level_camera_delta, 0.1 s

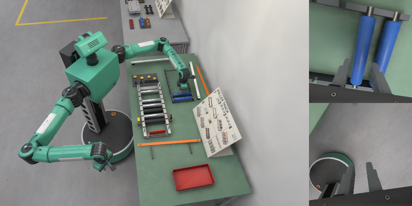R -247 1158 414, 0 100 0, -51 0 -86, 22. L 266 1285 1112, 0 100 0, 15 0 -99, 39. Base. Camera 1350, 2 80 61, 100 -3 0

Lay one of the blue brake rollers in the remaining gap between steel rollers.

R500500500500500500500 L511525502500500500500 B500500500
